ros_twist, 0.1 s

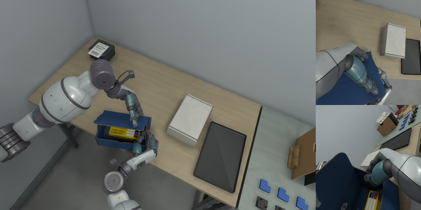R 650 -70 126, 90 40 -15, 41 -91 1, 0, tips 23 47 152, 29 64 155, 5 64 152. L 666 -11 202, -38 -66 -64, -71 -24 67, 116, tips 21 10 153, 29 -127 154, 6 -126 154. Base. Camera 284 -232 987, 52 18 -84, 45 -89 8

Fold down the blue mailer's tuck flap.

right_twist: {linear: {x: 0.000, y: 0.000, z: 0.000}, angular: {x: 0.00, y: 0.00, z: 0.00}}
right_gripper: {position: 0.000}
right_thumb: {thumb_x: 0.000, thumb_y: 0.000, thumb_z: 0.000}
right_index: {index_x: 0.000, index_y: 0.000, index_z: 0.000}
right_middle: {middle_x: 0.000, middle_y: 0.000, middle_z: 0.000}
left_twist: {linear: {x: -0.025, y: -0.008, z: -0.042}, angular: {x: 0.22, y: -0.60, z: -0.02}}
left_gripper: {position: 0.116}
left_thumb: {thumb_x: 0.000, thumb_y: 0.000, thumb_z: 0.000}
left_index: {index_x: 0.000, index_y: 0.000, index_z: 0.000}
left_middle: {middle_x: 0.000, middle_y: 0.000, middle_z: 0.000}
cmd_vel: {linear: {x: 0.000, y: 0.000}, angular: {z: 0.00}}
